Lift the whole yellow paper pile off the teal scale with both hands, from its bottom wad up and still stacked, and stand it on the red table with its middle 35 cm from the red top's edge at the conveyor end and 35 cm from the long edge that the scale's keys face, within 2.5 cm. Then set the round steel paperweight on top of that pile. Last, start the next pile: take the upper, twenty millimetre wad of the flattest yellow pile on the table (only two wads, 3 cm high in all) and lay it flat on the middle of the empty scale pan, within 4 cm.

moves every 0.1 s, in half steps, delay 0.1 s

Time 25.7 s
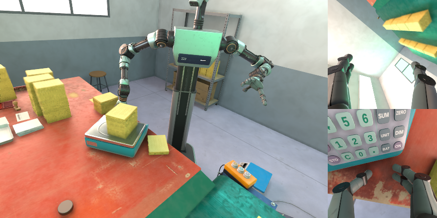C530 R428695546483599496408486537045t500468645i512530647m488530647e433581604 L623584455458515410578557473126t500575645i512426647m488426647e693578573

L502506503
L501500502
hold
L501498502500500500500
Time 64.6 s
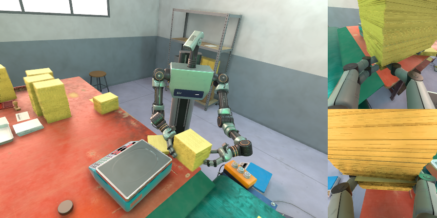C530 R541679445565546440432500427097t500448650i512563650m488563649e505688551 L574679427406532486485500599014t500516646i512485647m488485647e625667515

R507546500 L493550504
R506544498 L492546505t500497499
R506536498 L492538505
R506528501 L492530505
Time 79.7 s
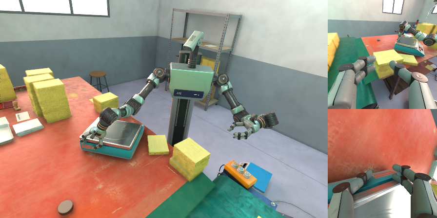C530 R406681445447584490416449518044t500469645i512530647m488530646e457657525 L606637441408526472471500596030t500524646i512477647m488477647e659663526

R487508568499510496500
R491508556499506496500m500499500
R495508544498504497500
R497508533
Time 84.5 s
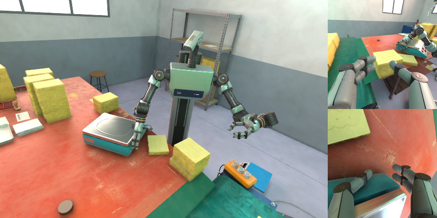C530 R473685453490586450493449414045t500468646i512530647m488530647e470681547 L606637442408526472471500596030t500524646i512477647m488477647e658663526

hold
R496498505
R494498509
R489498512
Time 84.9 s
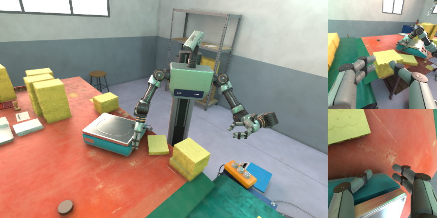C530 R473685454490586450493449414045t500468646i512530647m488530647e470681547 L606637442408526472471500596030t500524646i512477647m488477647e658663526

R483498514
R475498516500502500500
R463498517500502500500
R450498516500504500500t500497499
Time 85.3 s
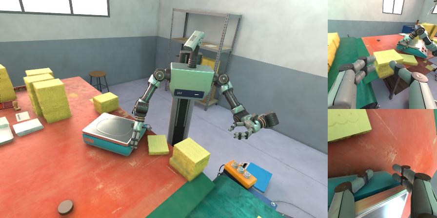C530 R471685455489586449491448415043t500471646i512530647m488530647e465680550 L608637441408525471470500596030t500524646i512477647m488477647e658663526

R436500515501506502500
R432500513501506502500t500496499
R431500511503506501500t500496500
R433500510502506499500
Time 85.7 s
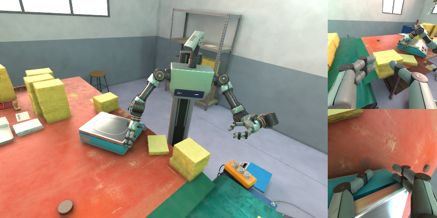C530 R462685457484585451483448416044t500470645i512530647m488530646e457676553 L607637441408526472471500596030t500524646i512477647m488477647e658664526

R433500510500508500500t500497500
R434500512501508502500t500497500 L498496504
R433500515503510501500
R434500516502510499500
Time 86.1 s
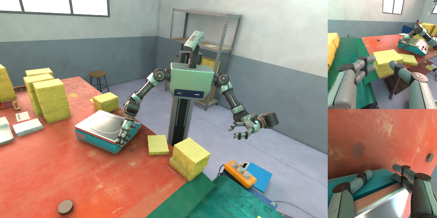C530 R451685457479585452475448418045t500468645i512530647m488531646e449670555 L607637441408526472471500596030t500524646i512477647m488477647e658663526

R432500520500512500500
R432500523501512502500
R434500524503512501500
R435500525502514499500t500497501m500499500
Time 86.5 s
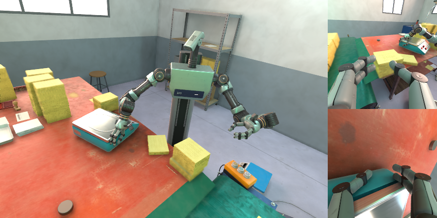C530 R440685459475586455467449421046t500468645i512530647m488532647e441663559 L607637441408526472471500596030t500524646i512477647m488477647e658663526

R436500527500514500500
R438500529500514500500
R442500528500514500500t500499500m500497500
R448500527501512502500m500496499
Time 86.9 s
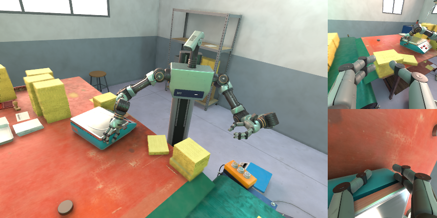C530 R430685462471586458459449424048t500467646i512530647m488534647e434656563 L607637441408526472471500596030t500524646i512477647m488477647e659663526

R454498525501512502500m500495499 L496496505
R459498525500510500500m500494499
R461498525500510500500t500499499
R469498522500508500500t500500499m500492498
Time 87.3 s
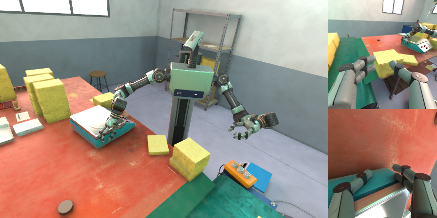C530 R424685464468586460454449427048t500467646i512530647m488534647e430649566 L607637441408526472471500596030t500524646i512477647m488477647e658663526

R477498520500506500500
Rm500491498
Rm500491498
Rm500490498
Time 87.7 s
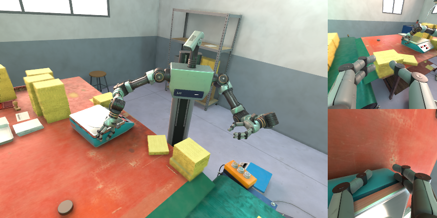C530 R421685465467586461452449428047t500468645i512530647m488534647e428646567 L607637441408526472471500596030t500524646i512477647m488477647e658663526

hold
R492500510t500502500i500498500m500495499
Rt500506499i500496499m500495499
Rt500508499i500494499m500494499
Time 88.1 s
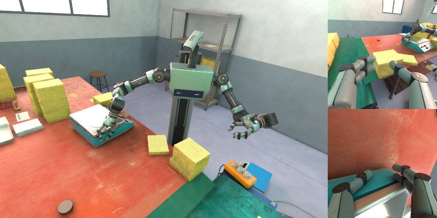C530 R421685466467586461452449428045t500469645i512530646m488533647e427646567 L606637441408526472471500596030t500524646i512477647m488477647e658663526

Rt500506499i500496499 L498498504
Rt500501500i500499500
Rt500498500i500502500m500496499
Rt500497501i500503501m500497500
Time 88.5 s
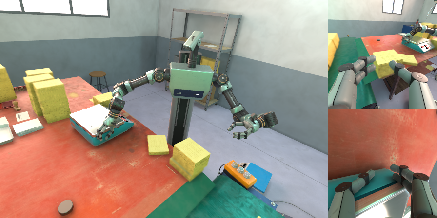C530 R420685466467586461452449429037t500474644i512526646m488531646e427645568 L606637442408526472471500596030t500524646i512477647m488477647e658664526

R501498502t500489504i500511503m500507502
R508494497t500467504i500529502m500529502
R520490490499500498500t500454499i500547498m500543498
R534484483498500497500t500457493i500539495m500542494
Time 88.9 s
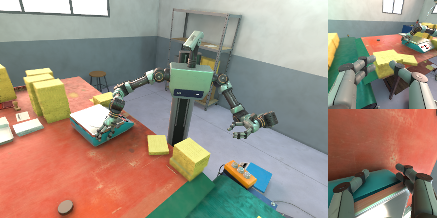C530 R421684466467586461452449429076t500453649i512545649m488547649e428647567 L606637442408526472471500596030t500524646i512477647m488477647e658664526

R550476482495500492500i500528493m500527493 L503498501
R564466485492500484500t500490496
R578458492489502476500t500496498
R588452495486502471500t500497499
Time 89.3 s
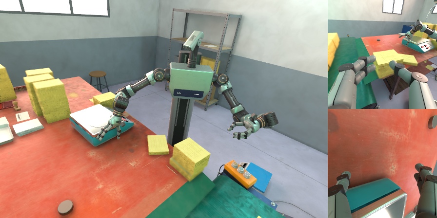C530 R433679462474587457447451431126t500420642i512580643m488581643e433653561 L606637441408526472471500596030t500524646i512477647m488477647e658663526

R593450497483500466500t500498499
R596448497482500464500
R594454501483502466500
R593464504483502466500
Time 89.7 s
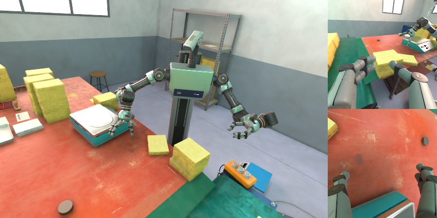C530 R453669460495585447435457437126t500417641i512581642m488581642e432651560 L606637442408526472471500596030t500524646i512477647m488477647e658663526

R587488513481502467500
R580512524480504465500
R570532533479506468500
R567546540479506468500
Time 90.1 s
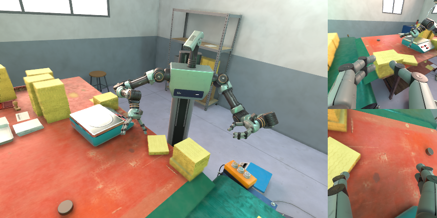C530 R472668463512575436424465445126t500417641i512581642m488581642e428645566 L606637441408526472471500596030t500524646i512477647m488477647e658663526

R566554543480506470500
R570558545480504470500
R566552546480506470500
R555542548481510474500
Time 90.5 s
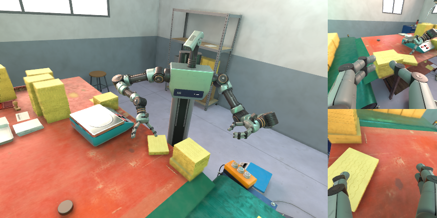C530 R487680472525561424415476453126t500417641i512581642m488581642e423635577 L606637441408526472471500596030t500524646i512477647m488477647e658663526

R545528547481514479500
R539520549481516481500
R533516548483516485500
R532512546484516487500
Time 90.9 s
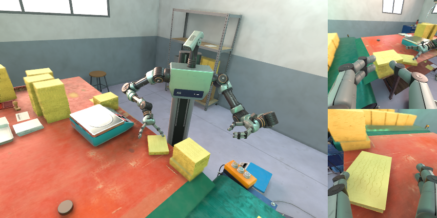C530 R496685481524545414408484465126t500417641i512581642m488581642e438658596 L606637442408526472471500596030t500524646i512477647m488477647e658663526

R527510542485516488500
R526510540485516488500
R523508535488514489500
R516506525491510489500
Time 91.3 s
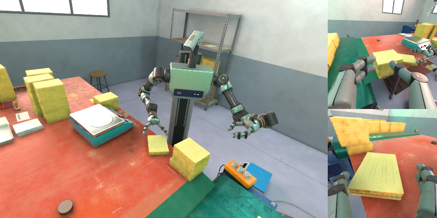C530 R502687490517533407403489478126t500417641i512581642m488581642e468672619 L606637442408526472471500596030t500524646i512477647m488477647e658663526

R509502513494506494500
hold
R499500503
hold
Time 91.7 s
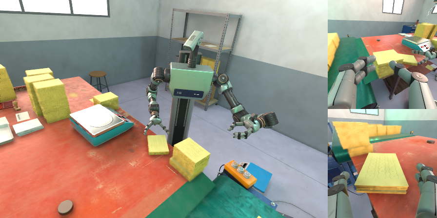C530 R504688492514530406402492483126t500417641i512581642m488581642e485672626 L607637441408526472471500596030t500524646i512477647m488477647e658663526

hold
R501500502t500502501i500499501m500499501
R501504502t500508504i500496502m500495502
R500508500t500504502i500498501m500497502
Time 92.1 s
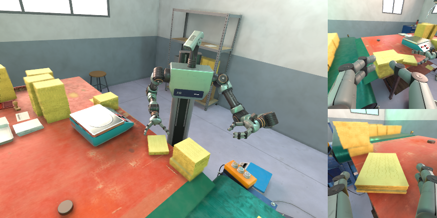C530 R504688492514530406402492483126t500418642i512581643m488581643e485672626 L606637442408526472471500596030t500524646i512477647m488477647e658663526

R498514501t500506503i500496502m500495502
R499518503t500513505i500490504m500489504
R499518503t500499500i500499501m500498501
R501516502t500507502i500493503m500494502
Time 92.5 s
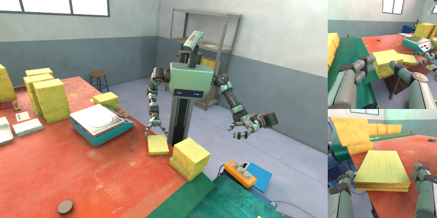C530 R504692492514530406402492483126t500429647i512574646m488573646e487672627 L606637442408526472471500596030t500524646i512477647m488477647e658663526

R501516502t500492497i500504499m500506499
R500512500m500505499
R498506501t500492497m500505498
Rt500497499i500502499m500501499
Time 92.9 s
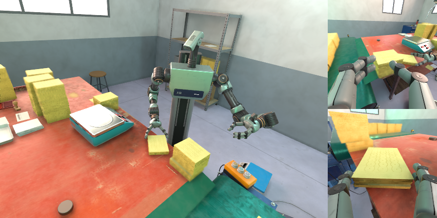C530 R504695492514530406402492483126t500423644i512576646m488577645e489673627 L606637442408526472471500596030t500524646i512477647m488477647e658663526

R499500503
hold
Rt500501500
Rt500508502i500495502m500496502
Rt500515502i500488502m500488502
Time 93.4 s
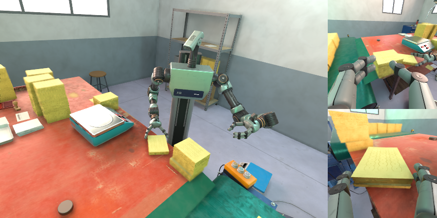C530 R504695492514530406402492482126t500421644i512577645m488577645e489673627 L606637442408526472471500596030t500524646i512477647m488477647e658663526

Rt500512501
Rt500509500i500487500m500488500
Rt500501502i500499501m500497502
Rt500510504i500495502m500490504
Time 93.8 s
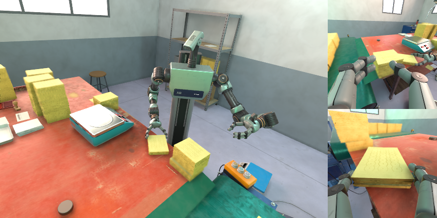C530 R504695492514530406402492482118t500432645i512564647m488569646e489673627 L606637442408526472471500596030t500524646i512477647m488477647e658663526

Rt500520505i500489503m500483505
Rt500523504i500486503m500481504
Rt500522502i500487501m500477503
Ri500491500m500475503
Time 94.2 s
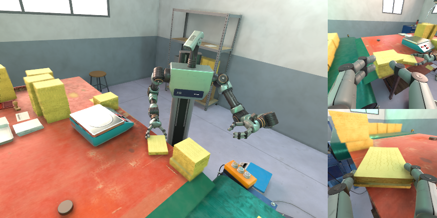C530 R504695492514530406402492482108t500437648i512555650m488570647e488673627 L606637442408526472471500596030t500524646i512477647m488477647e658663526

Rm500474504
Rt500518500i500495499m500472503
Rt500518499i500495499m500471502
Rt500519499i500495499m500470502
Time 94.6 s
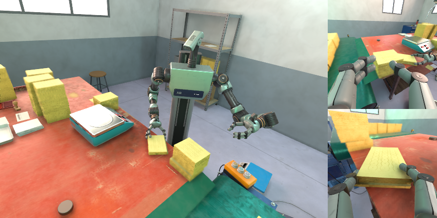C530 R504695492514530406402492482097t500443648i512546650m488567646e488673627 L606637442408526472471500596030t500524646i512477647m488477647e658663526

R499498503499500498500t500517499i500498499m500475502
Rt500510500i500504499m500481502
Rt500504500i500508499m500485501
Rt500501500i500510499m500487501
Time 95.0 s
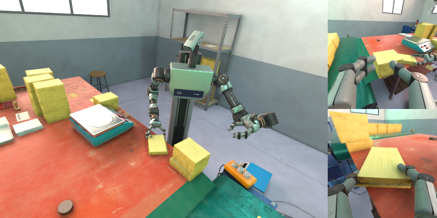C530 R504695492515529406402492482091t500445647i512542648m488564646e488673627 L606637442408526472471500596030t500524646i512477647m488477647e658663526

Rt500501500i500509499m500490501
R500496500t500501500i500507499m500492501
R500494500t500501500i500505499m500493501
R500490500i500504500m500494501
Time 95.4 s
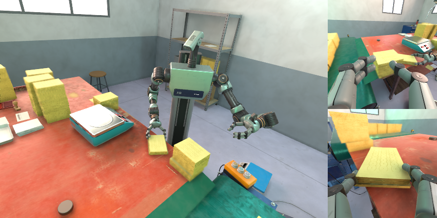C530 R504695492515529406402492482100t500440646i512553647m488562646e488673627 L606637442408526472471500596030t500524646i512477647m488477647e658663526

R500488500t500502500i500503500m500495501
R499486498m500496501
R499486498t500502501i500501500
R500488500i500501500
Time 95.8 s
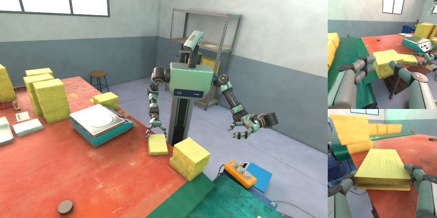C530 R504693492515529406402492483104t500438645i512557647m488563646e488673626 L606637442408526472471500596030t500524646i512477647m488477647e658663526

R500492500t500505501i500499500m500494501
Rt500509501i500497500m500492501
Rt500512502i500494501m500489502
Rm500488502
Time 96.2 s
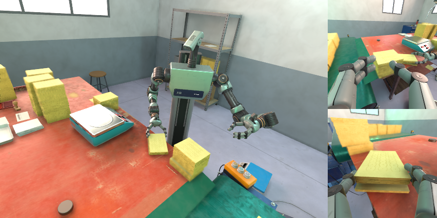C530 R504691491515529406402492483105t500438645i512556647m488563646e487673626 L606637442408526472471500596030t500524646i512477647m488477647e658663526

Rt500510501
Rt500507501i500499500m500488502
R497500499i500501500m500489502
R495500496t500505501i500502500
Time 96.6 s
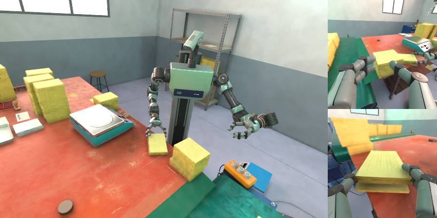C530 R504691491515529406402492482100t500440646i512551648m488564646e487673626 L606637442408526472471500596030t500524646i512477647m488477647e658663526

R492502488t500504500i500503499m500491501
R491504482t500503500i500504499m500492501
R490506480t500503500
R488508482t500503501i500503500
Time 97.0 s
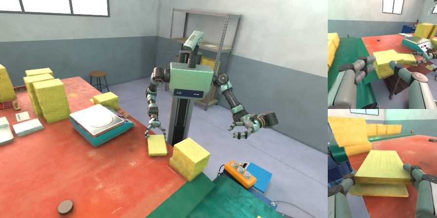C530 R502692488515529405402492482103t500439645i512555647m488563646e484675623 L606637441408526472471500596030t500524646i512477647m488477647e658663526

R490510485t500503501m500494502
R495508492t500503501i500502500m500494501
R496506498t500505501i500499500m500493501
R498504501t500509501i500496500m500490501
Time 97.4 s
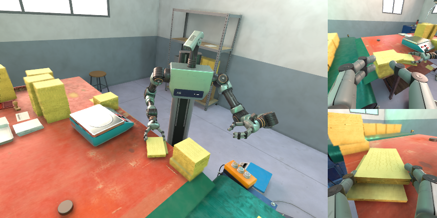C530 R501694485515529405402492482106t500437645i512557647m488563646e481676619 L606637441408526472471500596030t500524646i512477647m488477647e658663526

Rt500513502i500493501m500487502
Rt500513501
Rt500511501i500497500
Rt500508501i500500499m500488502
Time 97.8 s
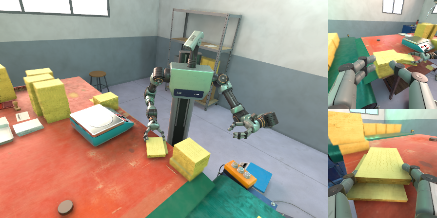C530 R501695485515529405402492482100t500440646i512551648m488564646e481677619 L606637442408526472471500596030t500524646i512477647m488477647e658663526

Rt500505501i500501500m500491502
Rt500501500m500497500
Rt500499500m500501500
Rt500498500i500502500m500502500
Rt500497500i500503500m500503500
Rt500496500i500505500m500504500
Rt500489500i500517500m500510500
